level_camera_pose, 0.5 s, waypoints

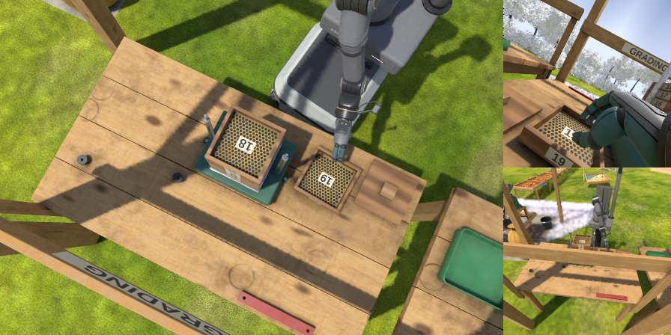R 287 1186 215, 10 84 -54, -45 -44 -77, 24, tips 12 21 104, 18 58 106, 3 58 105. Base. Camera 1276, 1 99 15, 100 -1 0
R572796304510584446455456423024t500500500i500500500m500500500 B500500500

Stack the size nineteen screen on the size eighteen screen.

R573810304512583446455456422024i500501499
